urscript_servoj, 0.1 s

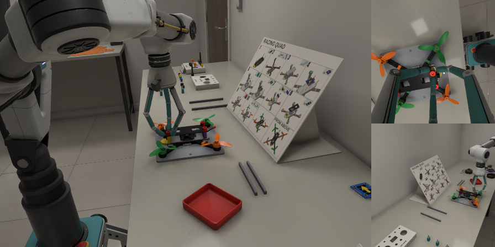R joints 131 41 -117 113 -71 77 106, 468 -110 57, 0 0 -100, -74 67 0, 21, tips 0 -17 199, 15 9 200, -15 9 199. Torso joints 211. Base. Camera 468 -860 428, 7 90 -42, 99 -11 -8
servoj([2.2948, 0.7221, -2.0432, 1.9803, -1.2422, 1.3391, 1.8551])
rq_move(224)
set_thumb([0.000, -0.017, 0.199])
set_index([0.015, 0.009, 0.200])
set_middle([-0.015, 0.009, 0.199])
set_torso([0.211])
set_base([0.000, 0.000, 0.0000])

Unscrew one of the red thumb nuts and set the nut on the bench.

servoj([2.3621, 0.7008, -2.1250, 1.9835, -1.1997, 1.2864, 2.4944])
set_index([0.015, 0.009, 0.199])
set_torso([0.210])
set_base([0.000, 0.000, 0.0001])
